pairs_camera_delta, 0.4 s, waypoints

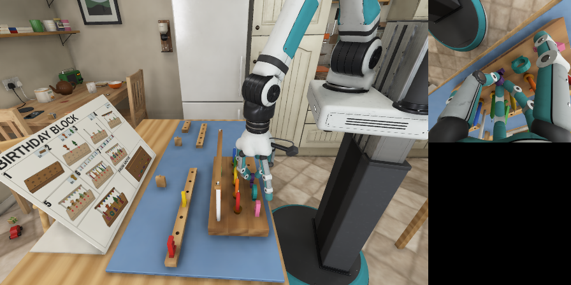R 114 93 598, 2 86 51, -100 0 4, 13, tips 0 -14 147, 91 -30 144, 8 12 146, -8 12 147, -91 -30 144. Base. Camera 473, -2 -86 -51

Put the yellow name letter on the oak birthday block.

position x=+0 y=-25 z=-14 rotation rx=-0.2 ry=+0.1 rz=+0.2 grip=+12 thumb thumb_x=+0 thumb_y=-7 thumb_z=-1 index index_x=+18 index_y=-6 index_z=-11 middle middle_x=+4 middle_y=+4 middle_z=+1 ring ring_x=-3 ring_y=+4 ring_z=+0 little little_x=-19 little_y=-6 little_z=-12
